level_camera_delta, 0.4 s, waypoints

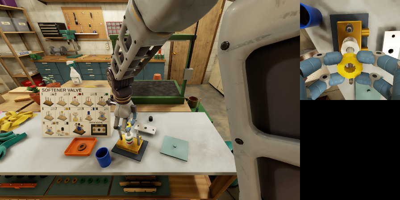R -108 389 372, -1 100 1, 33 0 94, 19, tips 18 -18 131, 18 17 131, -18 15 130, -18 -16 131. Camera 551, 0 54 84, 100 0 0

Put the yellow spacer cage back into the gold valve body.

R501505500500500500485t500501500i500496498m500497499r500504498
